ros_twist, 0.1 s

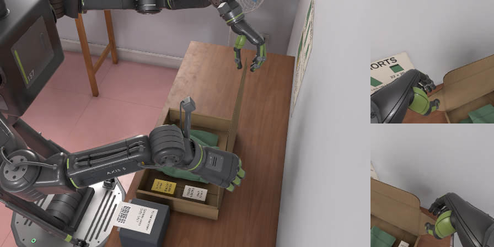R 685 -200 287, 0 43 -90, 100 1 0, 26, tips 15 27 124, 21 68 126, 4 68 125, -13 65 121, -28 67 109. L 686 200 287, 0 -42 -91, -100 0 0, 25, tips 15 -27 124, 21 -67 125, 4 -68 125, -13 -65 122, -28 -67 109. Base. Camera 734 -757 1041, -17 66 -73, 97 25 0

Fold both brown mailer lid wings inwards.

right_twist: {linear: {x: 0.002, y: 0.000, z: -0.063}, angular: {x: 0.00, y: 0.00, z: 0.00}}
right_gripper: {position: 0.017}
right_thumb: {thumb_x: 0.000, thumb_y: 0.000, thumb_z: 0.000}
right_index: {index_x: 0.000, index_y: -0.018, index_z: -0.002}
right_middle: {middle_x: 0.000, middle_y: -0.022, middle_z: 0.000}
right_ring: {ring_x: 0.000, ring_y: -0.012, ring_z: 0.000}
right_little: {little_x: 0.000, little_y: -0.010, little_z: 0.000}
left_twist: {linear: {x: -0.001, y: -0.006, z: -0.062}, angular: {x: 0.00, y: 0.00, z: 0.00}}
left_gripper: {position: 0.017}
left_thumb: {thumb_x: 0.000, thumb_y: 0.013, thumb_z: 0.010}
left_index: {index_x: 0.000, index_y: 0.000, index_z: 0.000}
left_middle: {middle_x: 0.000, middle_y: 0.016, middle_z: 0.005}
left_ring: {ring_x: 0.000, ring_y: 0.009, ring_z: 0.000}
left_little: {little_x: -0.008, little_y: 0.014, little_z: 0.000}
cmd_vel: {linear: {x: 0.000, y: 0.000}, angular: {z: 0.00}}
